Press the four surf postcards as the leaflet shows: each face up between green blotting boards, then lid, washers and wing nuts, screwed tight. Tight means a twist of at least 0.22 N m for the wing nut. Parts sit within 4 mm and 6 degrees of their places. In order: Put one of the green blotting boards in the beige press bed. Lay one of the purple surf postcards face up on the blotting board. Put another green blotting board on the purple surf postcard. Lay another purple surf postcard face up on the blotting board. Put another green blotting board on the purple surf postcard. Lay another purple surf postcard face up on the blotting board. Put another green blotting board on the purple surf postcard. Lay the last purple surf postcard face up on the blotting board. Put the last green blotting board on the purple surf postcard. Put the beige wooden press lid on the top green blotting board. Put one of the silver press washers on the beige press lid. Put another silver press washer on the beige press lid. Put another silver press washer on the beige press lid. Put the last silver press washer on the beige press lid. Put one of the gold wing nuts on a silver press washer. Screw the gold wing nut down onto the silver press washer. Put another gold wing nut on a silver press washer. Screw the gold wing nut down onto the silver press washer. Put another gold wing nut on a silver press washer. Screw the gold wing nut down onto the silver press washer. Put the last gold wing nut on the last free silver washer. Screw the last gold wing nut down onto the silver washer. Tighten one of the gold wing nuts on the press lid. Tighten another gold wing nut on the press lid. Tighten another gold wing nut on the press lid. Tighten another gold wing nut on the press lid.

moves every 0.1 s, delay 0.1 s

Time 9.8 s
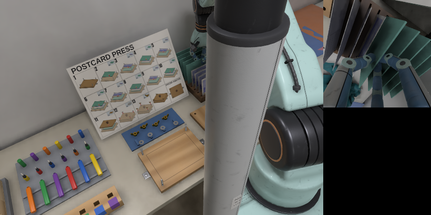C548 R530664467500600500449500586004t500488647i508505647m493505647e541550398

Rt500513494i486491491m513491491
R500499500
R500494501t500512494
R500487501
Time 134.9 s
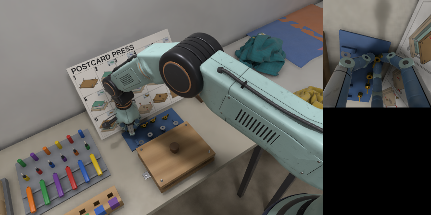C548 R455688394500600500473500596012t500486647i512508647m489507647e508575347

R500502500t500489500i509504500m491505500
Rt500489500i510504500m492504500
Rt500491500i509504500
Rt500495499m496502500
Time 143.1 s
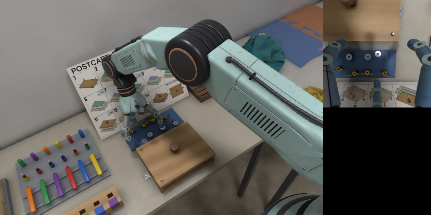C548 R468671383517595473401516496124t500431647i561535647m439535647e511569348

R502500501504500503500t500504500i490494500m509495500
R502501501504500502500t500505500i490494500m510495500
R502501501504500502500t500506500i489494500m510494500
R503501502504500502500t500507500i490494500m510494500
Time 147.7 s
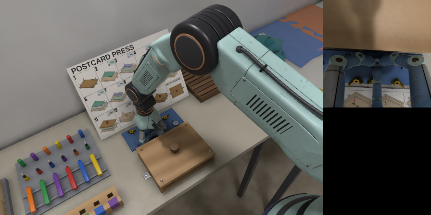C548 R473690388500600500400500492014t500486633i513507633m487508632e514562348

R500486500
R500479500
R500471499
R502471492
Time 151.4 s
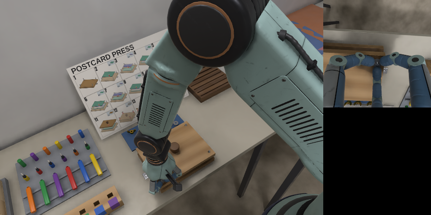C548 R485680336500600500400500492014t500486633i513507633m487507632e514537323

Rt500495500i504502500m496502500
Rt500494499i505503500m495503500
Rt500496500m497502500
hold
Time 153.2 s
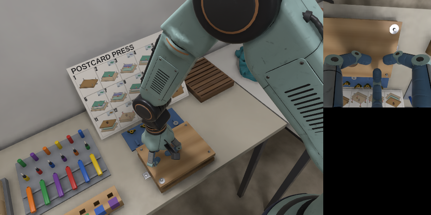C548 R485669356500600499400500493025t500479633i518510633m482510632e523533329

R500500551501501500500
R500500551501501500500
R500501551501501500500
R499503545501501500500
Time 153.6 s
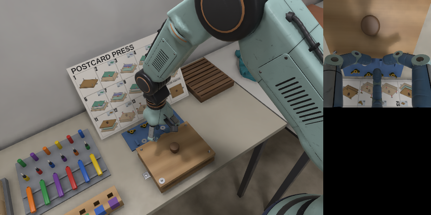C548 R485669378500600499400500495025t500479633i518510633m482510632e524539339

R499508536500502500500
R500516524
R500527512501501500500
R500528504
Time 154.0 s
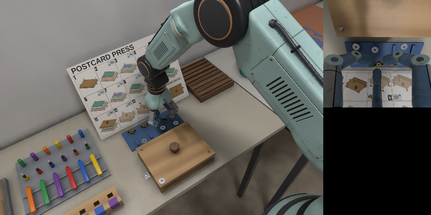C548 R485674395500600499400500497025t500479633i518510633m482510633e524551349

R500521501501501500500
R500511500
hold
R500501500
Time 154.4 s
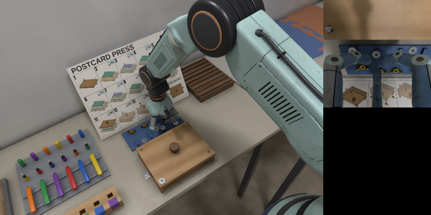C548 R485682395501600500400501498025t500479633i518510633m482510633e522555351

hold
hold
R500505500
R500510501
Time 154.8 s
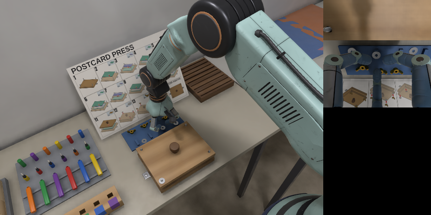C548 R485682395500600500400500498025t500479633i518510633m482510633e522555351

R501514501
R501515501
R500512501
R500509501
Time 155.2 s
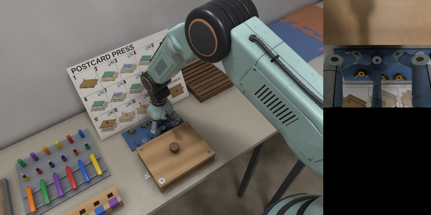C548 R485689396500600500400500498025t500479633i518510633m482510633e521560353

R500505500
hold
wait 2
Rt500506500i495498500m504498500
hold
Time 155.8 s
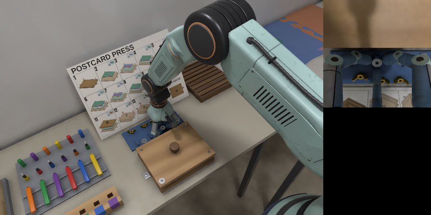C548 R485690396500600500400500498025t500479633i518510633m482510633e521561353

Rt500505500i495497500m504498500
Rt500504500i496497500m500500499
Rt500504500i496497500
Rt500501499i498498498m503498498
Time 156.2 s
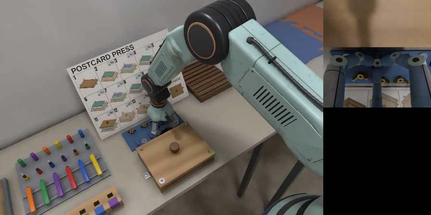C548 R485690396500600500400500498016t500486633i513508633m485509633e521561353

Rt500502497i496497496m506496497
Rm505497498
R500499500t500501498i498498498m503499499
R500495500
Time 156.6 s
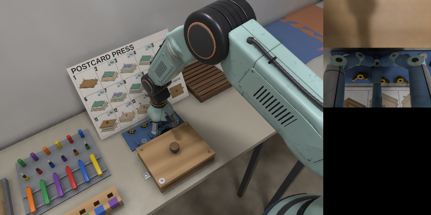C548 R485690396500600500400500498014t500486632i512507632m486508632e521561353

R500490500
R500486500t500502499
R500481500
R501475500
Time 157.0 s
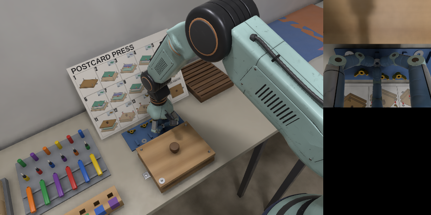C548 R485686396500600500400500498014t500485632i512507632m486508632e522558352

R505473499
R512477497
R522484495
R532491493
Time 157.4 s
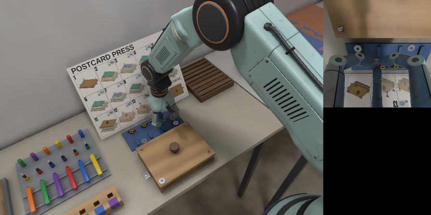C548 R489675395500600500400500498014t500485632i512507632m486508632e527547349

R536496492
R533498492
R527499494m502498498
R518499496
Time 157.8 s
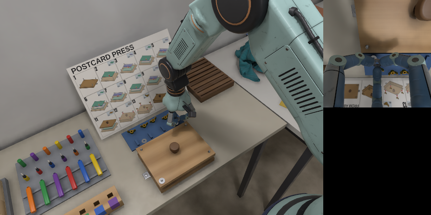C548 R503673391500600500400500498014t500485632i512507632m486508632e534540348

R510500498
hold
R500500500
hold
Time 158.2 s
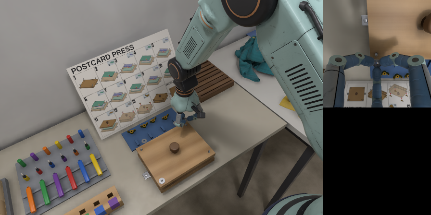C548 R507673391500600500400500498014t500485632i512507632m486508632e535539348

hold
hold
R502505499i498498499m503498498
R503510498
R502512498
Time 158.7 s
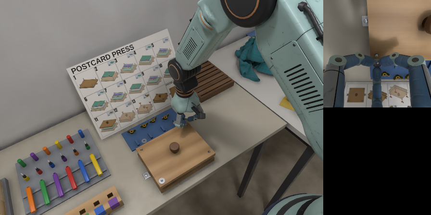C548 R508674390500600500400500498014t500485632i512507632m486508632e535540348

R501511498t500502499
R500509500
R499506502
R499504502
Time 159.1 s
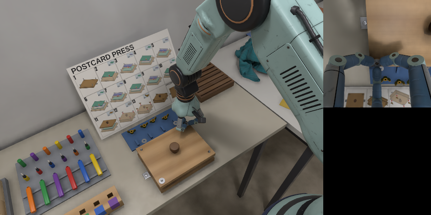C548 R508678390500600500400500498014t500485632i512507632m486508632e534543350

R500502501
R501502500
R501503499
hold
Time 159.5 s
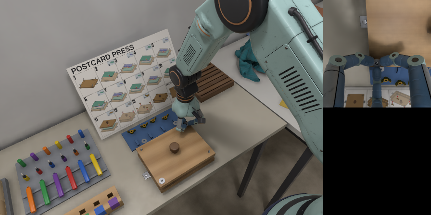C548 R508680390500600500400500498014t500485632i512507632m486508632e533544351

R500501500
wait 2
Rt500501499i499498499m502498498
Rt500501500i500499500m501499500
Rt500499500i501501500m499501500
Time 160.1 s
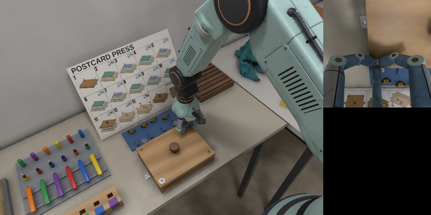C548 R508680390500600500400500498014t500485632i512507632m486507632e533544351

Rt500497500i503502500m497502500
Rt500495500i505503500m496503500
hold
Rm498501501
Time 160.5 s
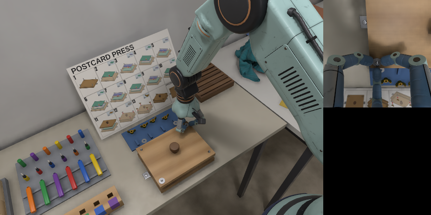C548 R508680390500600500400500498021t500481633i516509632m483509632e533544351

Rt500499500i501501500
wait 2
R500499500
R500496500
R499492500
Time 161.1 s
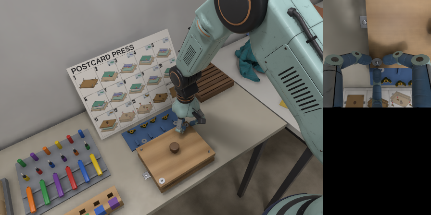C548 R508679390500600500400500498024t500480633i517510632m482510633e534544351

R496488504
R491487509
R484492517
R478500523
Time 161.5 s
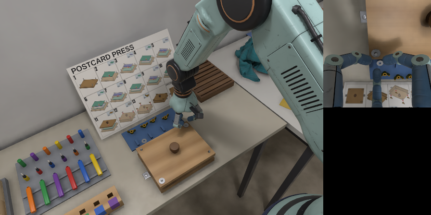C548 R505675393500600500400500498025t500480633i517510632m482510633e534542350

R480510520
R486516514
R493516508
R498514503
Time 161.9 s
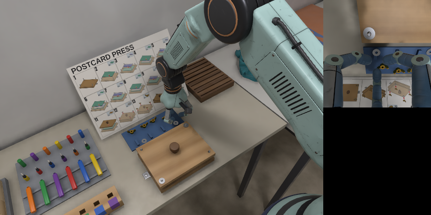C548 R498679401501600500400501498025t500480633i517510632m482510633e530550353

R500508500
hold
hold
R501505500
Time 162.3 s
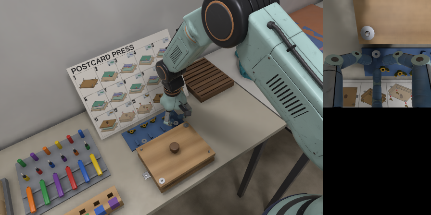C548 R498682401500600500400500498025t500480633i517510632m482510633e529553354

R501511501
R501514501
R501514500
R501512500
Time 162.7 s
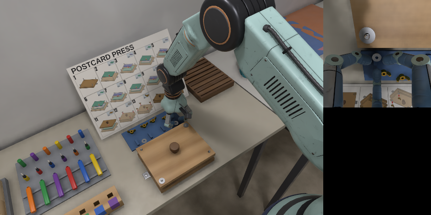C548 R498687401500600500400500498025t500480633i517510632m482510633e528556356

R501510500
R500505500
hold
hold
Rt500505500i496498500m504498500
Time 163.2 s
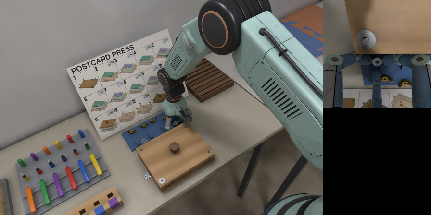C548 R498690401500600500400500498024t500480633i517510632m482510632e528559357

hold
Rt500505500i496498500m504498500
Rt500504500i496497500m504498501
Rt500504500i496497500m504498501
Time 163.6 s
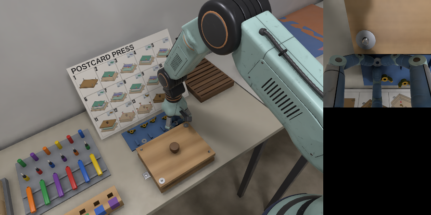C548 R498690401500600500400500498015t500485633i514508633m486508632e528559357

Rt500499500i501500500m504498501
Rt500501499i498499499m501499499
Rt500503497i495497496m504498496
R500499500t500505497i494497496
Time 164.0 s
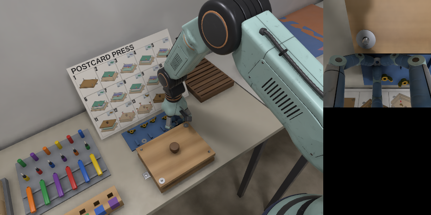C548 R498690401500600500400500498013t500485633i513508633m488507633e528558357

R500496500
R500491500t500504498
R500486500
R500480500
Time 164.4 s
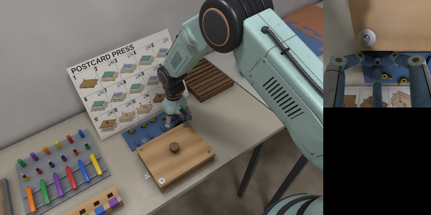C548 R498687401500600500400500498013t500486633i513508633m488507632e528557356

R501473499
R504472494
R509477487
R515486478
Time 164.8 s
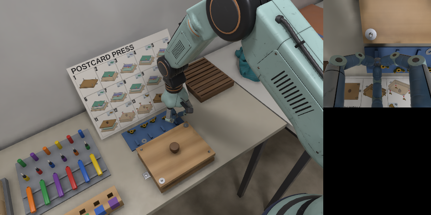C548 R499676399500600500400500498013t500486633i513508633m488507632e531549353

R521494469
R525498463
R527498460
R528498459
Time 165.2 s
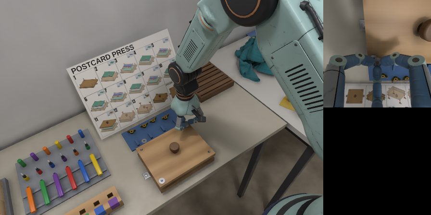C548 R509673385500600501400500498013t500486633i513508633m488507632e535539347

R528499459
R526499461
R524499465
R519499473
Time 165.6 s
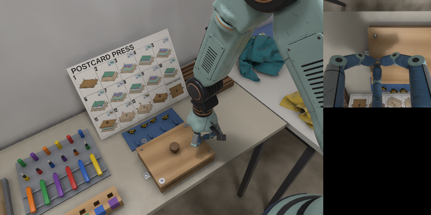C548 R520673368500600501400500498013t500486633i513508633m488507632e539530341

R512500483
R506500491
R502500496
hold
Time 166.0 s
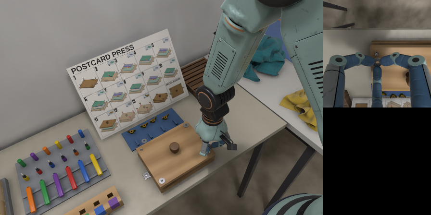C548 R525673361500600500400500498013t500486633i513508633m488507632e541527339

hold
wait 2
R502505500
R503510499
R502512499
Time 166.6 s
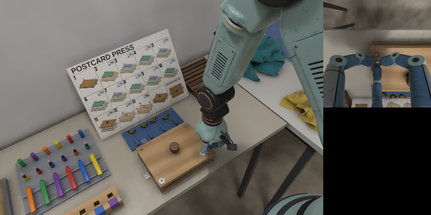C548 R525673361500600500400500498013t500486633i513508633m488507632e540528339

R501510500
R500508501
R499506502
R499504502
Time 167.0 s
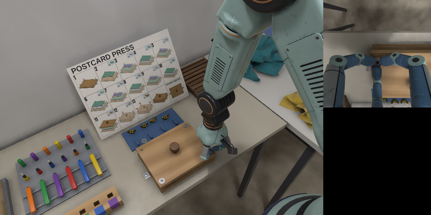C548 R526678361500600500400500498013t500486633i513508633m488507632e538532342

hold
R500502499
R500503499
Rt500503498i495495496m503496497
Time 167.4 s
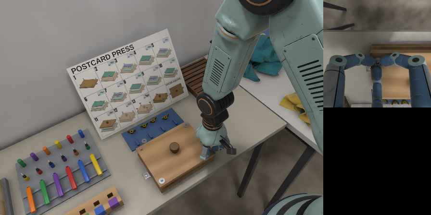C548 R525679361500600500400500498013t500486633i513508633m488507632e538532343

R500501500
hold
hold
Rt500503499i496497497m503498499
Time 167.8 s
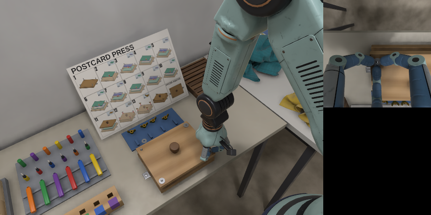C548 R525680361500600500400500498013t500485633i513507633m488506632e538533343

Rt500501499i499499499m501499499
Rt500499500i501501500m499501500
Rt500496500i503502500m497502500
Rt500494500i505503500m495503500
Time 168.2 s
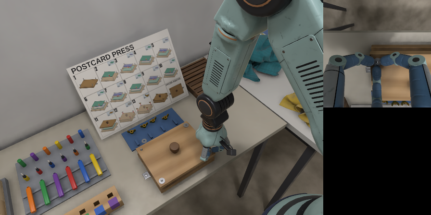C548 R525680361500600500400500498016t500484633i514508633m487507632e538533343

Ri504502500
Rt500498500
Rm498501501
hold
hold
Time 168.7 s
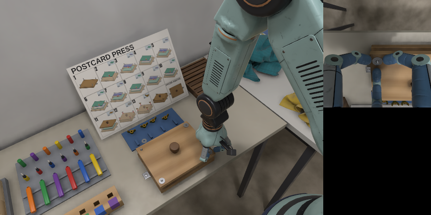C548 R525680361500600500400500498025t500479633i518510633m482509633e538533343

R500499500m500501500
R500496500
R500491500
R498481501
R494475502
